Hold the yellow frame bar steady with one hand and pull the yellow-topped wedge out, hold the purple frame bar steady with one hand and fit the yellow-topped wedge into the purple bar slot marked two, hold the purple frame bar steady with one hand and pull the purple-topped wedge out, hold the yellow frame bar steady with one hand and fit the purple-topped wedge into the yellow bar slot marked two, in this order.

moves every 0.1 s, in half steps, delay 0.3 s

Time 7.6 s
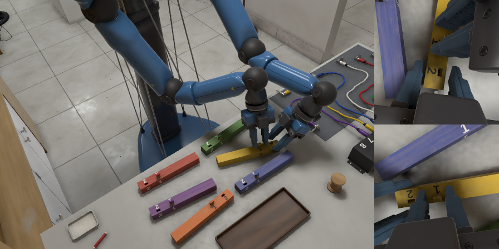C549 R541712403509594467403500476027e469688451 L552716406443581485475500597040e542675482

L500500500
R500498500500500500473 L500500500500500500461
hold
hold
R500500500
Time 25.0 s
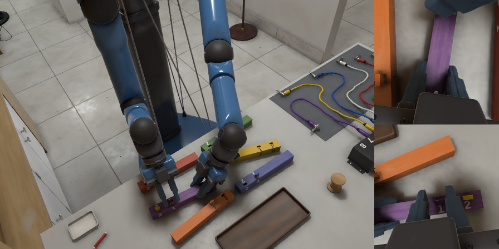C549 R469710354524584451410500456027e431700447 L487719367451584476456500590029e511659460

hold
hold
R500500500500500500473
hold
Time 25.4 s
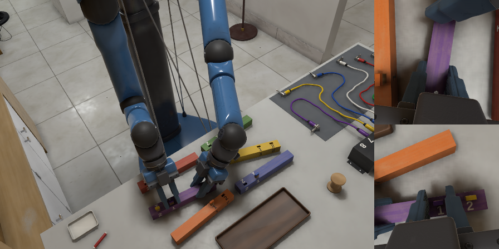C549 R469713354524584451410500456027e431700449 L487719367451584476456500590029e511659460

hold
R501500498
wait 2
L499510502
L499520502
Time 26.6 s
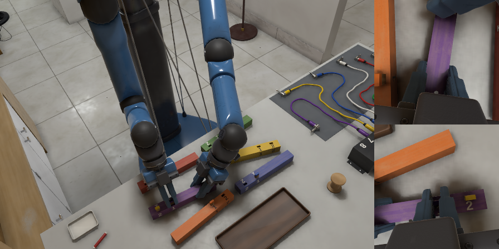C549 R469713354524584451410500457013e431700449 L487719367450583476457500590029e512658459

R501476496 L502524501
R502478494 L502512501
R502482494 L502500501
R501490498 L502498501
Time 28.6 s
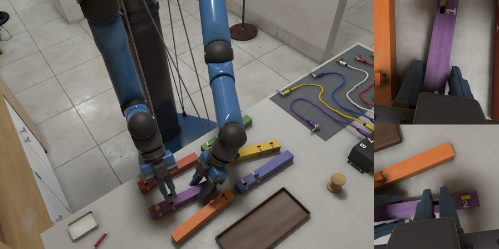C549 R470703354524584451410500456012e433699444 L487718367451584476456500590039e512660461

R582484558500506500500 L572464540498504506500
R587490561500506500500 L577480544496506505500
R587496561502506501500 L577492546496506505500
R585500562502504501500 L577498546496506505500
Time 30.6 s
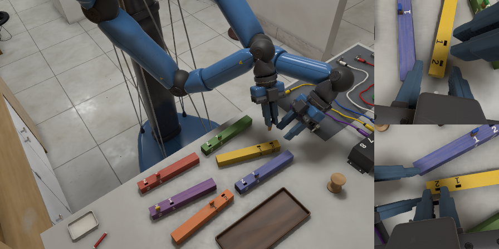C549 R551695411512585449403499475012e476685457 L560703408434571476471505596039e549672484

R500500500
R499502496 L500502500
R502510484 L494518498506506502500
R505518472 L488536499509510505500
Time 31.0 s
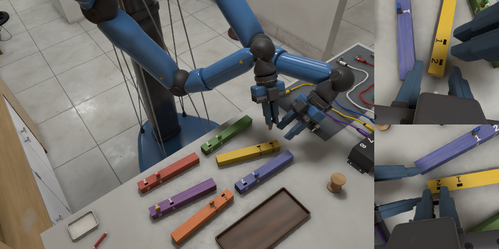C549 R551695411513585449403500475012e476685458 L559703408434571476471505596039e549672484

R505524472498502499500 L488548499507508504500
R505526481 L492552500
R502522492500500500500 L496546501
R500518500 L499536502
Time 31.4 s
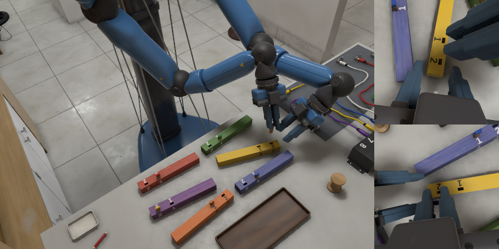C549 R552697408513585449403500476012e476684456 L558707408432571481475501597039e550670482

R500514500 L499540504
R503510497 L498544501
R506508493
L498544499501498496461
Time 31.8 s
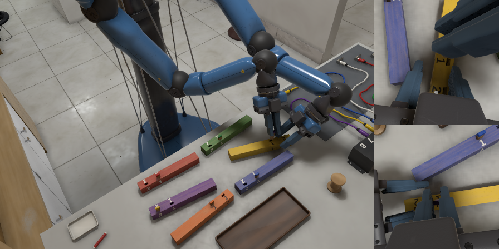C549 R552702406512585448403500476012e475685456 L558714408431570483476501597039e551668481

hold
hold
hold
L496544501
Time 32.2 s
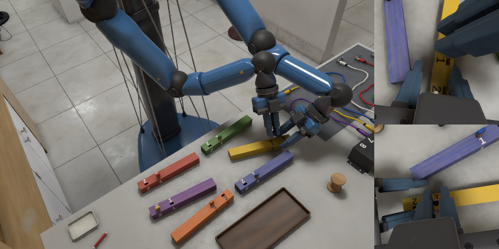C549 R552703406513585448403500476012e474685456 L558714407430570483476499597040e551667480

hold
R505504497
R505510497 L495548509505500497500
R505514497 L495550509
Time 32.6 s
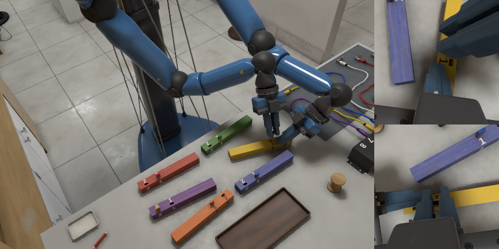C549 R552703406513585448403500476012e474685456 L558714407431570482476501597000e551667480

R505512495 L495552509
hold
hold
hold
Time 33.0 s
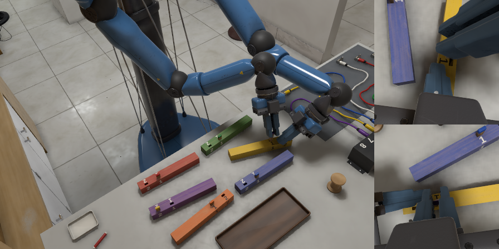C549 R551704406513585448403500476012e474686456 L558714407431569480476503597000e551668481

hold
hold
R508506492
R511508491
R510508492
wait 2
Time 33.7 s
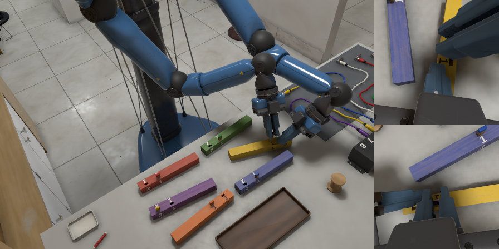C549 R552704406513585448403500476012e474686456 L558714407431569480476503597000e551668481

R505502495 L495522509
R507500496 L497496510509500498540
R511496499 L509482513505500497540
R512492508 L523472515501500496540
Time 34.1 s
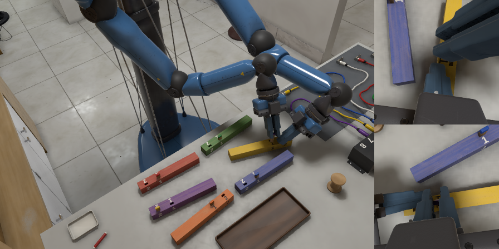C549 R552704406513585448403500476012e475685456 L558714407431569480476503597000e551668481

R524490519 L541476524499498498540
R539492523 L553486527497498497540
R544498522 L544498520497498497535
R540502519 L530502512
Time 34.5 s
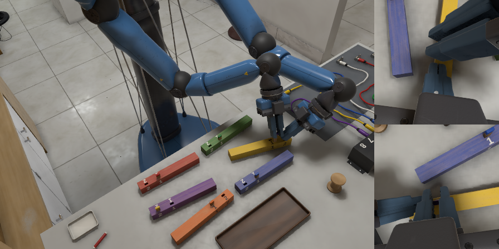C549 R555704406512585449403499476012e476685456 L562710409432571482475501597008e551670482

R522502510 L515502506
hold
hold
hold
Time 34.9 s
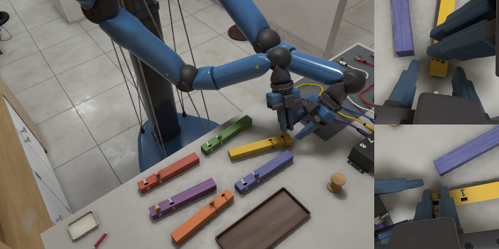C549 R564703411512585448403499476012e482679457 L570709414433571480474503596050e555668485

hold
R499500502 L500502500
R496498505
R494498507
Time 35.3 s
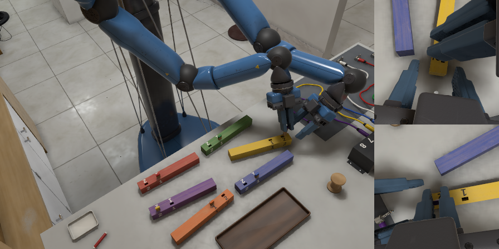C549 R564703411512585449403500476012e483679457 L570709414433571480474503597050e556668484

hold
R498500501
hold
hold
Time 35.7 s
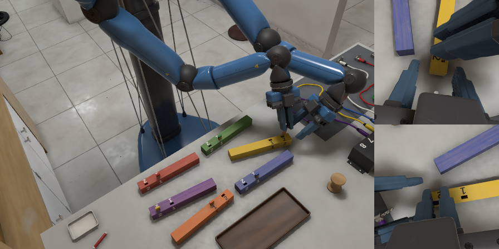C549 R563702412512585449403500476012e482680458 L570709413433571480474503596050e556668484

R499502502500498500500 L495514503502500501500
R499502504500496500500 L490530506505500504500
R499502504 L488540505
R499504504 L493540502
L498530501
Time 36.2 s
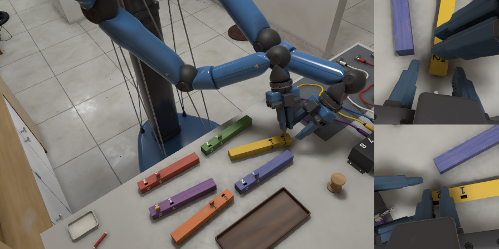C549 R563703412513585449403500476012e482680458 L570710414433571480474502597050e555668484

L500516500
hold
hold
L500500500500500500460
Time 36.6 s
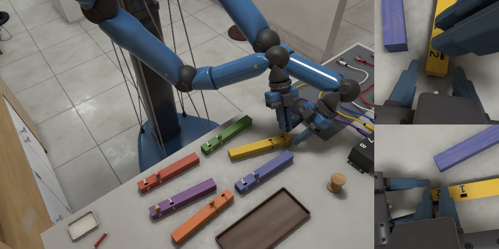C549 R563703412513585449403500474012e481680458 L568718414432571482474500597050e555668484

L499500502500500500460
L500498500500500500460
L500500500500500500460
L500500500500500500470
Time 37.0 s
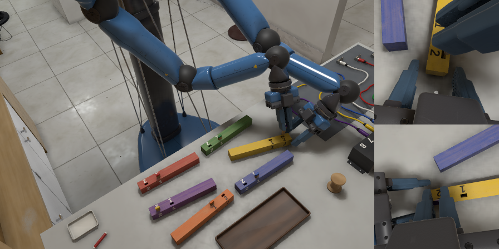C549 R563703412513585449403500475012e482680458 L568719414432571482474500597050e555668484

hold
R500502500
R500506500 L500504500
R498510499 L500506500
hold
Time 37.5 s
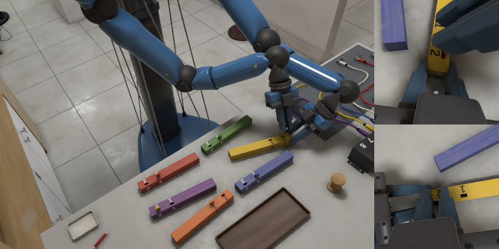C549 R563703412513585449403500475012e482680458 L568719414432571482474500597030e555668484

L500508500
hold
hold
hold
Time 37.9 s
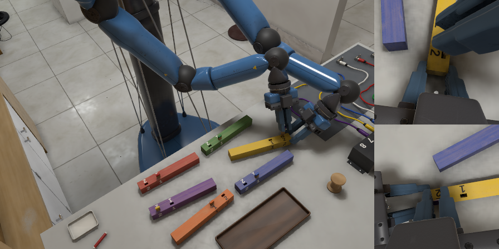C549 R563705412513585449403500475012e481681458 L568719414431570482474500597029e555667484

hold
R502500499
hold
hold
R502502499
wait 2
R501504498500498500500
R501510498
R500514500
R502514501
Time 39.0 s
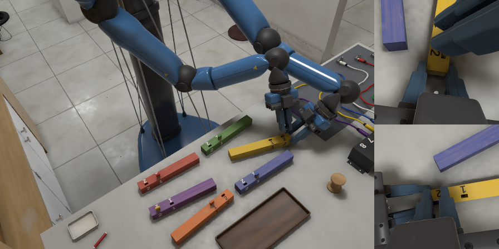C549 R563705412513585449403500475012e481681458 L568719414431570482474500597029e556667484

R502510499
hold
hold
hold
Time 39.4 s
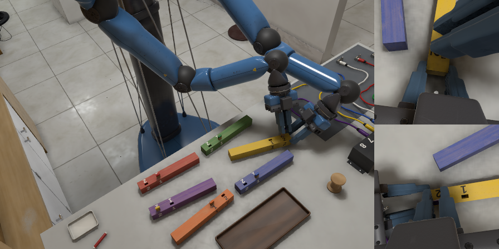C549 R563707412514585449404500474012e480681458 L568719414431570482474500597029e556667484

R500514500
R500526500
R500528500
R502522501500498500510
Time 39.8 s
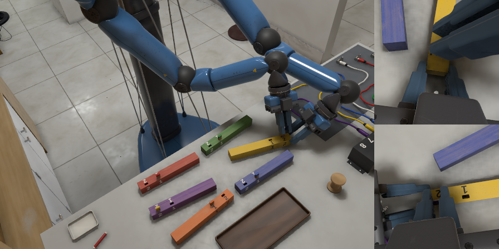C549 R563708412514585449404500474012e480681458 L568719414431570482474500597029e556667484

R502514501500498500508
hold
hold
hold
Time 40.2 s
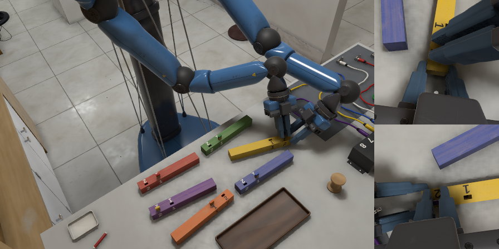C549 R563713412514585449404500473012e479682458 L568719414431570482474500597029e556667484

R501500498
R501496498
R501480498
R502466499
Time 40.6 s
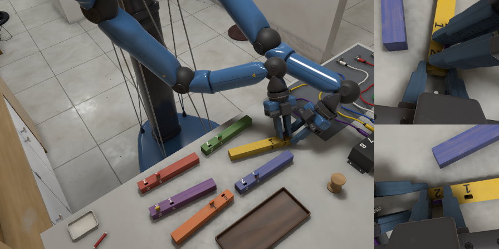C549 R563714412514585449404500473020e479683458 L568719414431570482474500597029e556667484

R502476499
R501494498
hold
R501500498499500502480
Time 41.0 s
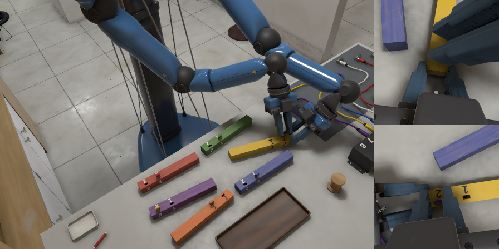C549 R563709412514585449404500473020e480682458 L568719414431570482474500597029e556667484

hold
hold
hold
R500504500
R500514500
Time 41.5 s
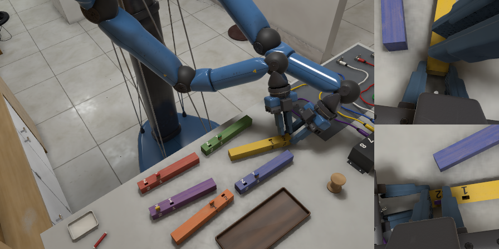C549 R563708412514585449404499473011e480681458 L568719414431570482474500597029e556667484

R502524501
R502526501
R500534500502500501500
R501536498
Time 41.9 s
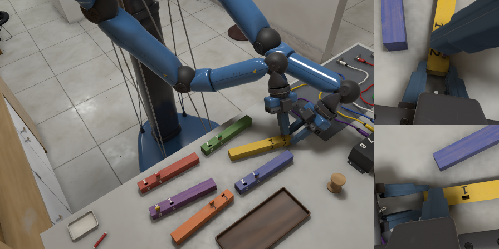C549 R563709412514585449404499473000e480682458 L568719414431570482474500597029e556667484

R501532498
R501514498
R501498498503500503520
R501494498
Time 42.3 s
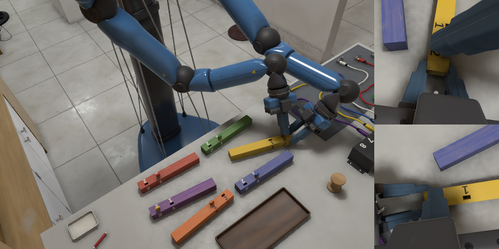C549 R563710412515584448404500473000e480682458 L568719414432571481474500596030e556667484

hold
R500496500
hold
hold
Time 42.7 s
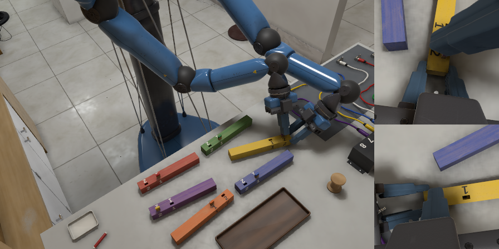C549 R563709412513585449404499473000e480682458 L568719414431570481474500597029e556667484

R502504501
R502514501
R500522500
R500520500
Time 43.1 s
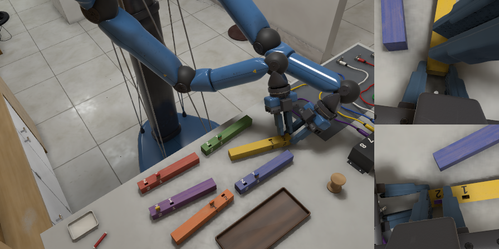C549 R563709412514585449404499473020e480682458 L568719414432570481474500597029e555667484

R501512498
R501506498
hold
R502502501500500500480
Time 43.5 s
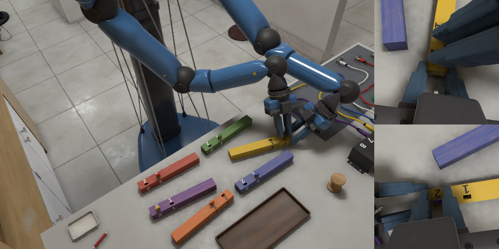C549 R563712412513585449404499473020e479682458 L568719414432570482474500597029e555667484

hold
hold
hold
hold
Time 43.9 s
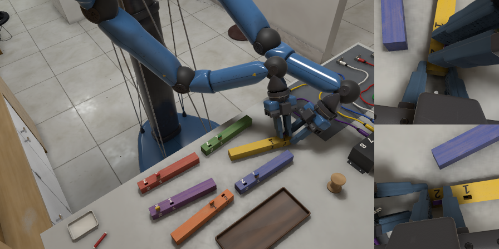C549 R563713412513585449404499473020e479682458 L568719414432570482474500597029e555667484

R501498498
R501496498
R501494498
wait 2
R500498500500500500510 L499504502501500498511
R500500500500500500508 L499500502501500498521
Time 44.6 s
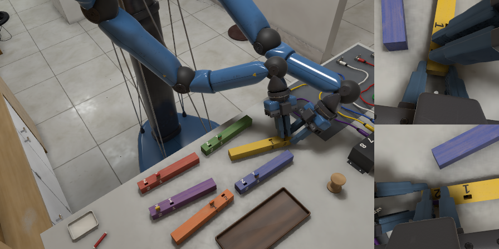C549 R563713412513585449404499473013e479682458 L568719414431570481474500597029e556667484

hold
hold
hold
R499498502 L500496500
R499484502 L502482501
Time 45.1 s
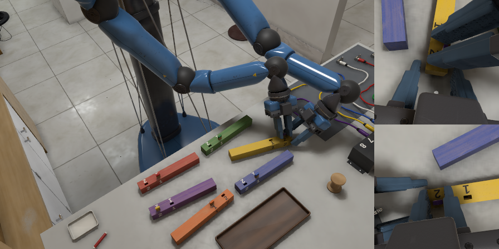C549 R563713412513585449404499473023e479682458 L568719414432571482474500597050e555668484

R498466499500500500530 L508464502498498499500
R483448495 L520448503493492496500
R465438492 L532438505488486491500
R449436488 L545436508484482489500
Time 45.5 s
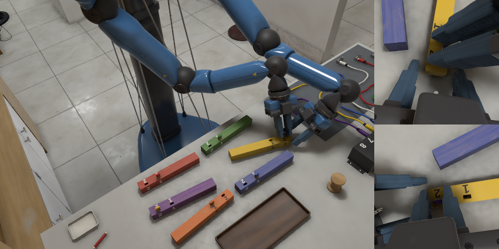C549 R563711412513585449404499473021e480682458 L568718414432571482474500597050e555668484

R438440483 L559440512484484491500
R433450480 L567452514488488492500
R437464481 L565462514494490492500
R454478485 L549476511497494495500
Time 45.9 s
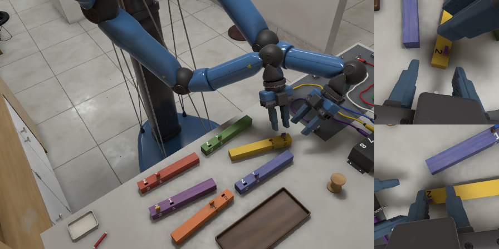C549 R556699411514585449404499473035e478683457 L576705415439573469465510593050e555672489

R471488492 L529488506497496497500
R485494496 L512496503
L503498503
hold
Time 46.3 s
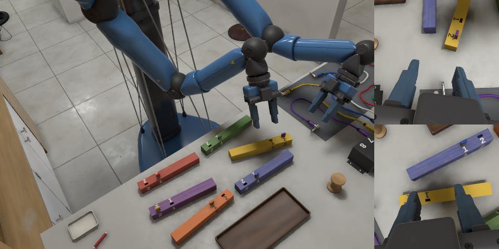C549 R544690407514585449404499473051e473686455 L589696418445574460459517589050e561669492

L500500500
L496502499502500501460
L487514494503502497460
L475528491505504495460
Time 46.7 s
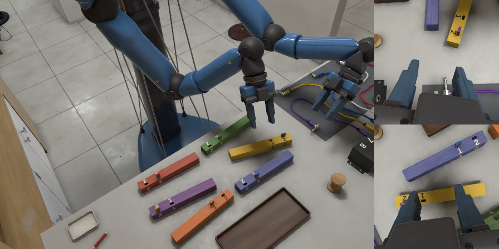C549 R542689406513585449404499473051e472687455 L591696419446573459458519589050e562669492

L463552492512510501500
L456570494519518505462
L454576496521520508500
L455570496519518507500
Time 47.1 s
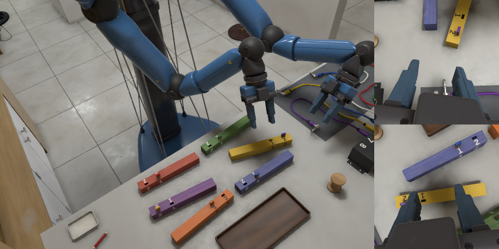C549 R542689406513585449404499473051e472687455 L588699418446575462460517590046e560670492

L460552493512510503500
L465534492
L469518493
L471504492
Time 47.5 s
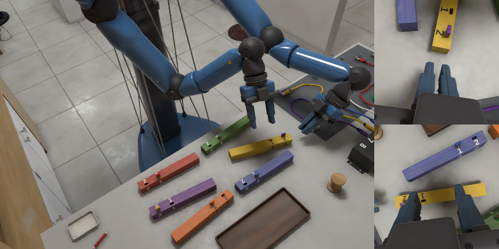C549 R542690406513585449404499473051e472687455 L578715416438576481472502596010e558666485

L473500493500500500500
L473500493
L475500493
L481498495
